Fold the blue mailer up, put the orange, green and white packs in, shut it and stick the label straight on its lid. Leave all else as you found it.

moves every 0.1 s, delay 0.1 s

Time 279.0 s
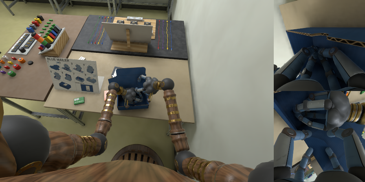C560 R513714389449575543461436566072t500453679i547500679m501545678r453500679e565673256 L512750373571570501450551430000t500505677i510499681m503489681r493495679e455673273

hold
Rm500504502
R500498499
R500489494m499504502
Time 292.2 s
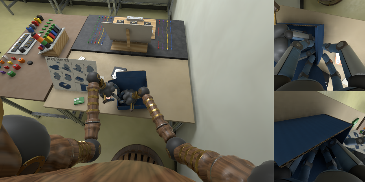C560 R471748372435574515446440560000t500492679i508501679m499510680r491500680e555670267 L460730370534594502440524424045t500527679i534500683m497462684r473500679e448674265

Li490500495m503512494
hold
L500497499
L498495499
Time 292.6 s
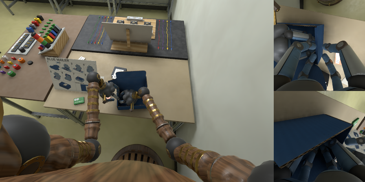C560 R471748372435574515446440560000t500492679i508501679m499510680r491500680e555670267 L460730370534594502440523424035t500527679i527500679m500473679r473500679e448674265

hold
L500499499
hold
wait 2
L500504499
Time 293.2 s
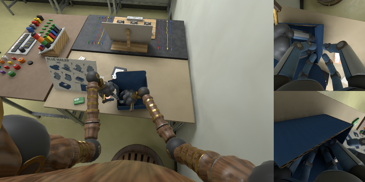C560 R471748372435574515446440560000t500492679i508501679m499510680r491500680e555670267 L460729370534594502440523424034t500527679i527500679m500473679r473500679e448674265

L500507499
L501508499
L501507499
L501507499
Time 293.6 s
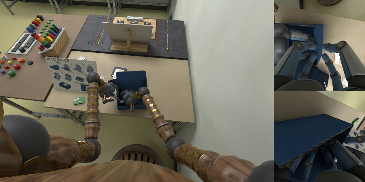C560 R471749372435574515446440560000t500492679i508501679m499510680r491500680e555670268 L460732370534594502440524424034t500527679i527500679m500473678r473500679e448674265

R499504498i454499459 L501510499
L501513498
R498503498 L501516498
R497502498 L501519498i499499501
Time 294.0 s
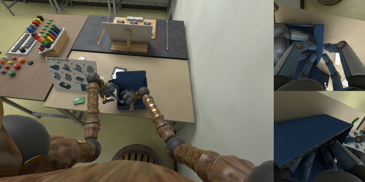C560 R471749373435574516446440560000t500491679i507501679m499510680r491500680e555670269 L460732371536593503440525424034t500527679i527501677m500474677r473500679e448674266

R496502498 L501522497m501500502
L501522497
R496502498 Li498498503m501499503
Lm501499504
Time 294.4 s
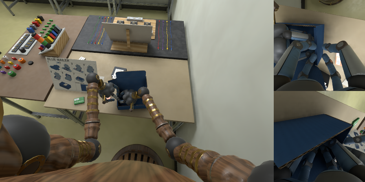C560 R470749373435574516446440560000t500491679i507501679m499510680r491500680e555670269 L460732371537593503440526424033t500526679i527501677m499474677r473500679e448674267

hold
Li498497503
Li498496503m502498504
R497501498 Li498496503
R502498499 Li498496503m502497504
R508494499499499498500 Li498496503
R514493501498500492500 Li498496503
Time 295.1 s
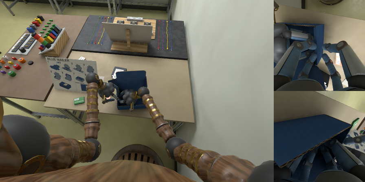C560 R472748373435575515446441559000t500491679i508501679m499510680r491500680e556670269 L460732371537593503440526424033t500526679i528501679m500474679r473500679e448674267

R517496501496500487500
R517497502494499484500 Li497497502
R517497503494499483500
R517498502495500483500
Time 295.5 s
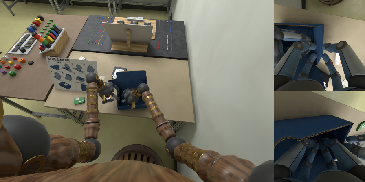C560 R479746373451586510435456562000t500491679i508501679m499510680r491500680e554669272 L460732371537593503441526424034t500526679i527500680m500473679r473500679e448674267

R516499502495500483500 Li497497501
R516499502494500482500t500530479i460500467m501457465r543500465 Lm501499502
R516499502494500483500t500524483i467500475m500464473r535499473
R515501501495500484500t500518488i475501483m500472481r527499481
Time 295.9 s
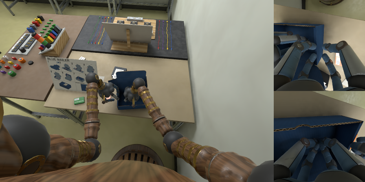C560 R488746373476597503426480564000t500491680i508501679m499510680r491500680e550666279 L460732371537593503440526424034t500526679i527500680m500473679r473500679e448674267

R514504502496500486500t500512492i484501489m499481488r519498488 Li497498500
R508509501497499491500t500505496i493502496m499491494r509498494
R503512500t500504497i496502497m498493496r507498496
R501508500t500504497i496501497m498493496r507499496
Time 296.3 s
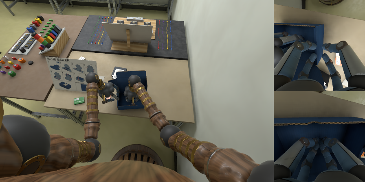C560 R492749373490599499424493564003t500488680i509501679m499512681r490499680e548663283 L460732371537593503441527424033t500526679i528500679m500474679r473500679e448674267

Rt500511494i487501492m499484491r514500492
Rt500523485i469500478m500466476r532500477 Li496497500
Rt500534475i455500461m500452458r546500460
R500504500t500535474i454500459m500451456r548500457 L502521497m500498502
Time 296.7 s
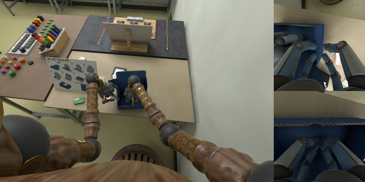C560 R492749374490599499424493564001t500489679i508501678m498510680r490499679e548663284 L460732371537593503441527424033t500526679i528501679m500474679r473500679e448674267

R500505500499500504500i455500460m501452457 L502514498i496496500m500497502
R501506499499500508500m501452457 L501505498t500503500i499496500m500494502r497500500
R502507499499500510500r547501458 L500495499t500509500i506497500m500488501r491500500
R502509499499500510500m502451457 L497485499500499503500t500514500i515499500m500480501r486500500
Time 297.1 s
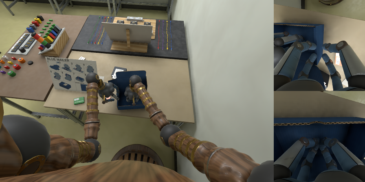C560 R493749373483599498425488565000t500490679i507501678m498510680r491499679e550664281 L460731370535593503440525424036t500528679i526497679m500472679r472500679e448674266

R502510497500500510500t500535475i455499460r548501458 L487478499505495500500t500517500i520502500m500480499r483500500
R502512496500500510500 L476479497509491498500t500513500i516503500m500488499r486500500
R502513496499500510500 L469482497511488497500m500496499e479500469
R501514496499500509500 L468485500512487496500
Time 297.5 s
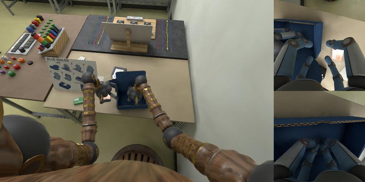C560 R493749373469595498427478565000t500492679i507502678m498511681r491501679e552665279 L452723370535593514448532421074t500546679i545499679m500452679r455500679e442674256

R500515496499500506500 L469483508513488496500
Rm502449455 L471478516512489496500
L477473525509491497500
R498514496 L484472530506494498500
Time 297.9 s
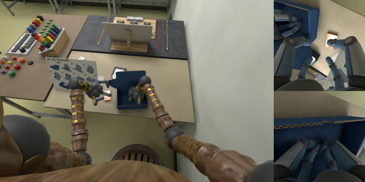C560 R493749374463593497429474565000t500492679i507503679m498511681r492501679e554666280 L438712377535586538465549420075t500547679i547500679m500453679r453500679e440674253

L493482521504497499500
L498494507
hold
hold
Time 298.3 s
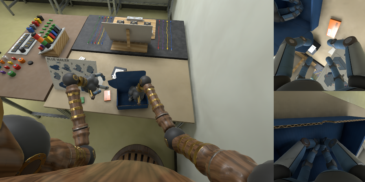C560 R493749374463593497429474565000t500492679i507503679m498511681r492501679e553666279 L436707383535584541468552421075t500547679i547500679m500453679r453500679e442674258

L510508510501501499500
L519514518502502498500
L523513508502501498500
L521509491
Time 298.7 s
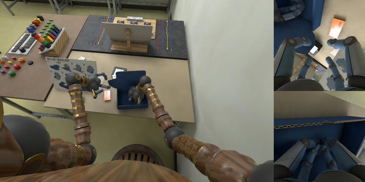C560 R493749374463593497429474565000t500492679i507503679m498511681r492501679e553666279 L442711387537583542467554423075t500547679i547500679m500453679r453500679e443674259

L513504478501500500500
L505501472
L504502471502500498500
L509504473504500496500
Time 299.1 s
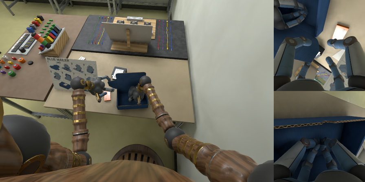C560 R493749374463593497429474565000t500492679i507503679m498511681r492501679e553666280 L447713377538582544468556423076t500547679i547500679m499452679r453500679e436673245

L516505477505501495500
L522503482505501495500e483492469
L527501489504501496500m504502500
L530500495503501497500m506501500
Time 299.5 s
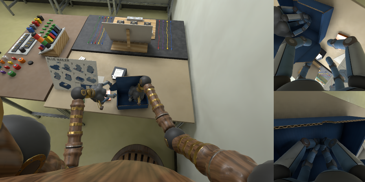C560 R493749374463593497429474565000t500492679i507503679m498511681r492501679e554666280 L454714370542577549472562427075t500547679i547500679m496453679r453500679e430670232

L530499503
L528498510m507499500
L526497516m507498500
L522498520m506497500
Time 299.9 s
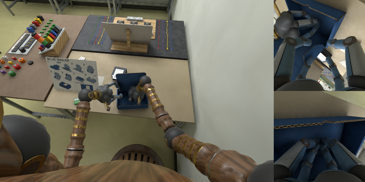C560 R493749374463593497429474565000t500492679i507503679m498511681r492501679e553666280 L466713372544575550473564428073t500547679i547500679m500455678r453500679e431671235

L518500523m504497501
L514501525m502497501
L511502527m500497501
L507503526m499496501
